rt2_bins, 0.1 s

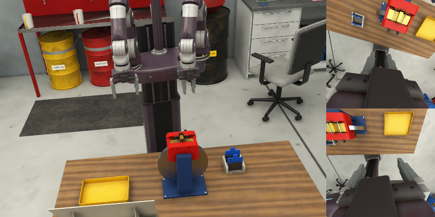R 331 -249 505, 0 0 -100, 0 -100 0, 94. L 358 46 479, 0 0 -100, -6 -100 0, 33. Base. Camera 1743 -353 1311, -83 16 -54, 23 97 -6

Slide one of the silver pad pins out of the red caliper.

0 128 128 128 128 128 128 0 130 123 109 128 128 125 166 128 128 128
